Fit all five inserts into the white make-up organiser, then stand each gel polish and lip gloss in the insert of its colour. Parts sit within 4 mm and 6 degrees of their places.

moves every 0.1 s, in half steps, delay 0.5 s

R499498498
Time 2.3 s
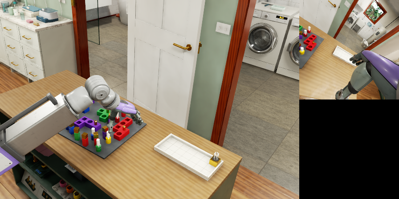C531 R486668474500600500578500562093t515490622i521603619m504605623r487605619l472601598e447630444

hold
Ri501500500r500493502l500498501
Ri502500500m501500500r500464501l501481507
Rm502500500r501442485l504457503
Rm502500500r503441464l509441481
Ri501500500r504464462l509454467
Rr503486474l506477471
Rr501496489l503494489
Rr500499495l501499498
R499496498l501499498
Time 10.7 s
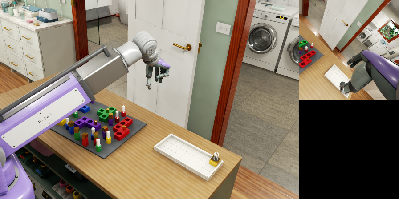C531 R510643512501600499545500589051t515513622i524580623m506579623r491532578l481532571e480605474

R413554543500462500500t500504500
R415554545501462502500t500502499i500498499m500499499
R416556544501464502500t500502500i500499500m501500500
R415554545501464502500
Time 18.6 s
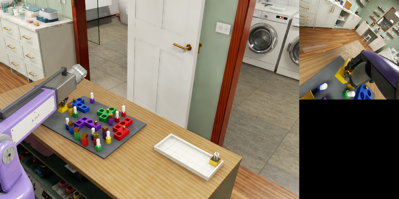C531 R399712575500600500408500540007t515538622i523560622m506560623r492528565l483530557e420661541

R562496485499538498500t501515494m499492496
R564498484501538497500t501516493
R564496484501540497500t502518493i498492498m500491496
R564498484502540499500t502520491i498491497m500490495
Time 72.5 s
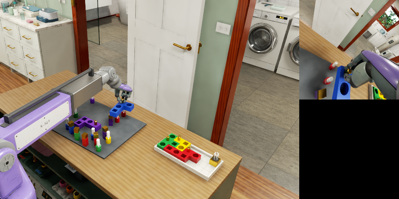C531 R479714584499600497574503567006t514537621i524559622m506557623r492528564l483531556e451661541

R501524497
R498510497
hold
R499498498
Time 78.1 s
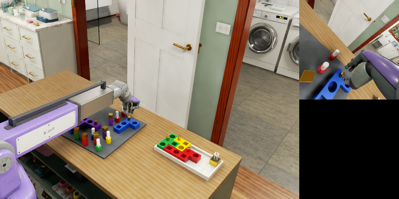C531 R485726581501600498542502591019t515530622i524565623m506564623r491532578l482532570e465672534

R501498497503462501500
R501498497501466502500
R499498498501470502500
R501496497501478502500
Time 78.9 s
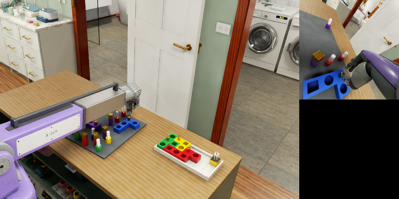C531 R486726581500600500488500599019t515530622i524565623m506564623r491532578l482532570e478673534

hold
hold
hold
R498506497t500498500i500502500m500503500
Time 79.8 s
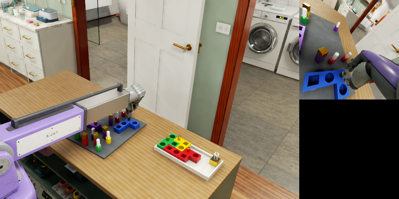C531 R486728581500600500477500597019t515530622i524565623m506565623r491532578l482532570e481675535

hold
hold
Rt500503500i500497500m500499500
Rt500506500i500493499m500496500
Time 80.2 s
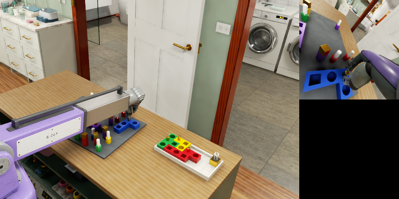C531 R485734581500600500477500597024t515529622i524567623m506567623r491532578l482532570e481680535

Rm500496500
Rt500506499i500495499m500496500
R499500498t500505500m500496501
Rt500499500i500501500m500496500
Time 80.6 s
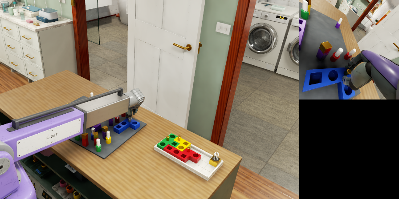C531 R485736581500600500477500597023t515529622i524566623m506567623r491532578l482532570e481681535

Rt500499500i500503501m500495500
Rm500494500
Rt501504499i500501500m500498499
Rt501513496i499496499m500496498r500499497l501500498
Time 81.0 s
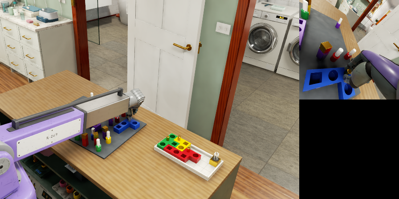C531 R485736581500600500477500597012t515534622i524560622m506562623r491532578l482532570e481681535

Rt502521492i499492498m499493496r500499496l501499496
Rt502521491i499491498m499490495r500499496l502499496
R501496497m499489495r500499496l502500496
R501486497m500489495r500499496l502500496
R501470497i498492498r500499496l501499496
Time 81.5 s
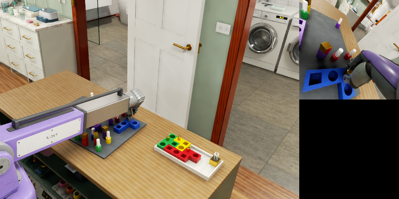C531 R485736581500600500477500597012t515534622i524562623m506558623r491532578l482532570e481681535

R499446496r500499496l500499496
R499428496r500499496l500499496
R501422497r500499496
R501426497r500499496l500501498
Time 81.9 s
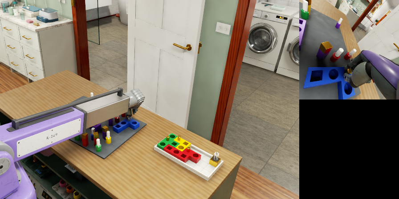C531 R485735581500600500477500597007t516537621i524560622m506559623r492530574l483531564e481680535

R501442497r500500496
R499464498
R499482498
Rt501519492r500500497l501500500
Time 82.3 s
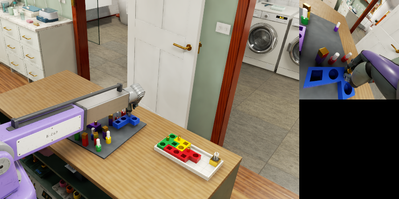C531 R485724581500600500477500597007t516537621i523560622m507559623r492529569l483530559e481669534

hold
hold
R508498490500502500500
R521498484500508500500
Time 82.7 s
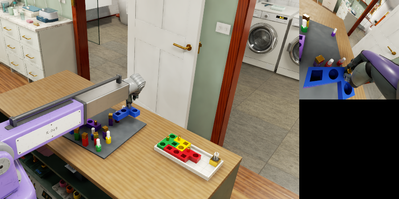C531 R485714581500600500477500597007t516537621i523560622m507559623r492529566l483531557e481662535

R536498474500516500500
R549498465502522499500
R565500454502528499500
R577500446500534500500
R585500443500538500500
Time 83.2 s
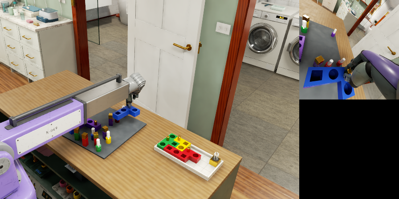C531 R487714580500600500478500598007t515537622i523559622m507559623r492528565l483531556e482662533

R585500441500538500500
R587500440500538500500
R587500440500540500500
R587502440500540500500
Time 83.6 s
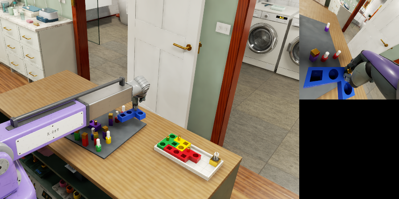C531 R498714573500600501495499600007t515537622i523559622m507558623r492528565l483531556e488663524

R585500441499538498500
R588500441499540498500
R588500441502540499500
R588500441502540499500
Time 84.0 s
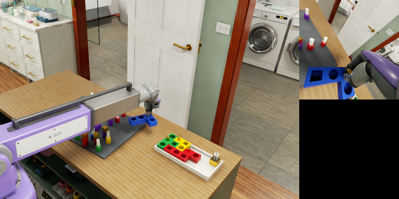C531 R516715561499600501523499597007t515537622i523559622m507558623r492528565l483531556e497663514

R587500440499540498500
R585500441499538498500t500518492i499493498
R587500440500538500500
R588500441500540500500
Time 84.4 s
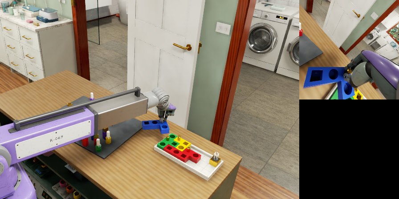C531 R535716549499600501550500587007t515537622i523559622m507558623r492528565l483531556e506664505

R587500442499540498500
R587500442499540498500
R585500443500538500500
R580506447500536500500
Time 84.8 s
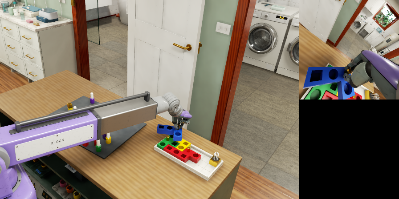C531 R553717537499600502572499569007t515537622i524560622m507559623r492528564l483531556e517665499

R568516455499530498500
R547528469499522498500
R527536482499512498500
R511532491
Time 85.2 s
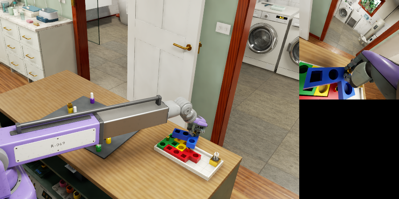C531 R572717525500600502589500546007t515537622i524559622m507559623r492528564l483531556e529666494

R502522496500502500500
R499510498
hold
hold
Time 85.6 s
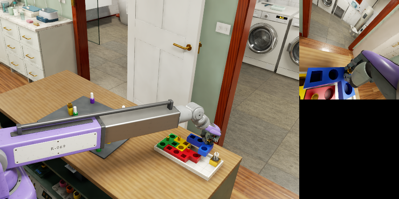C531 R585722517500600502596500528007t515537622i524559622m507559623r492528564l483531556e537671492

hold
R496498498
R495500496499502498500
R495500496
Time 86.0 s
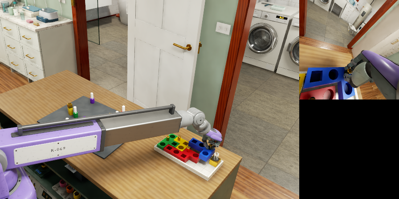C531 R585727516500600502596500526007t515537622i524559622m507559623r492528564l483531556e538674492

R496500498500502500500
hold
hold
hold
R499504498501502497500
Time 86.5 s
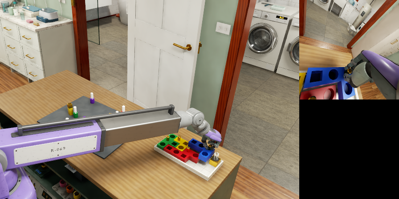C531 R585727516501600501597499526007t515537622i524559622m507559623r492528564l483531556e537674492

R499508498
R499512498
R499510498
R499506498
hold
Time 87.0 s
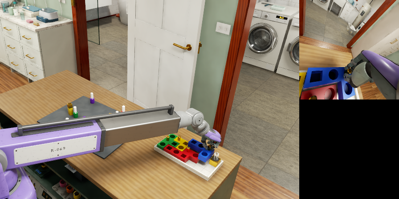C531 R585728516501600502597499525007t515537622i524559622m507559623r492528564l483531556e536675492

Rt500517493m499488494
hold
hold
R496500493
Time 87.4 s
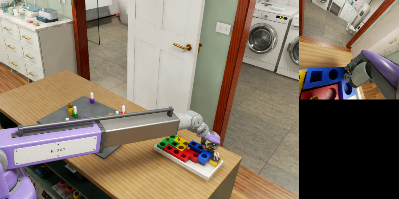C531 R585730516502600501597498524007t515537622i524559622m507559623r492528564l483531556e536677492

R493506490500502500500
R496514493
R499520498
R500518500
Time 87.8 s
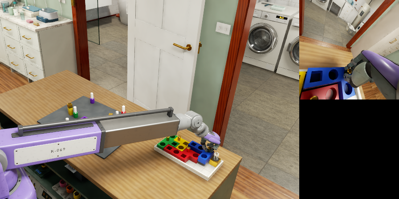C531 R585731516502600501597498524007t515537622i524559622m507558623r492528564l483531556e536677492

R499512498
hold
hold
hold
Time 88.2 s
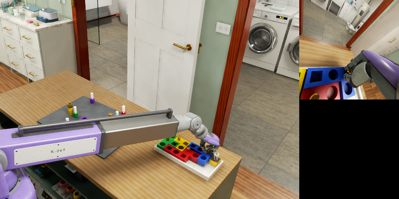C531 R584734515502600501597498523007t515537622i524559622m507558623r492528564l483531556e535680492

Rt500509497i499496499m499494497r500500499
Rt501500500i500501500m500501500r500500501l500500501
Rt500499500r499500500l499500500
Rr500500499l500500499
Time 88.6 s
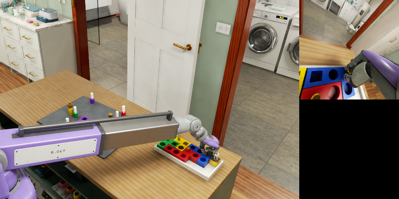C531 R584735515502600501597498523007t515537622i524559622m507558623r492528565l483531556e535681492

Rt500499500i500501500m500500499r500500499l501500500
Rm500501500l501500500
Rt500496500i500504501m500504500
Rm500504500
Ri500502500r500500503l500500502
Rr500500505l500500509
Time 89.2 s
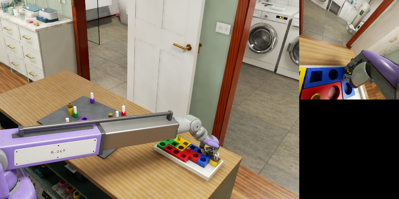C531 R584735515502600501597498523011t515535622i524561622m507560623r492528565l483531556e535681492

Rr499502508l499500506
R499496498r499501506l499501509
Rl500501505
R499494498r500501503l500501506
